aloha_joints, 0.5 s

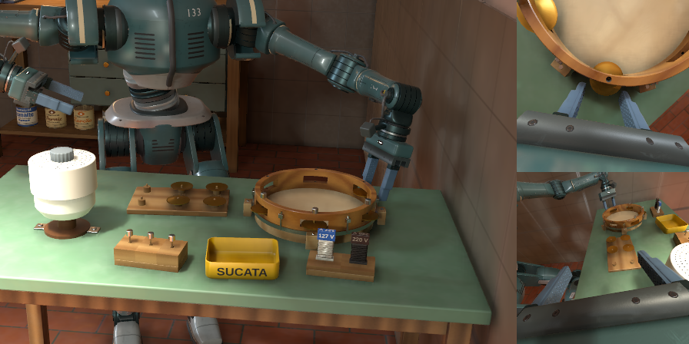R joints 40 97 -49 118 -19 53 -88, 367 -251 210, 21 91 -37, 98 -21 3, 110. L joints 67 42 -54 51 -101 91 -77, 588 373 43, 5 -25 -97, -99 -17 0, 56. Torso joints 260. Base. Camera 1875 -270 612, -90 26 -35, 27 96 3
[1.169, 0.727, -0.945, 0.890, -1.768, 1.581, -1.341, 0.51, 0.705, 1.692, -0.863, 2.065, -0.329, 0.921, -1.542, 1.00, 0.260, 0.000, 0.000, 0.000]

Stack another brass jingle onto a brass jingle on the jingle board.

[1.170, 0.733, -0.943, 0.882, -1.765, 1.582, -1.356, 0.31, 0.705, 1.692, -0.863, 2.065, -0.329, 0.921, -1.542, 1.00, 0.260, 0.000, 0.000, 0.000]
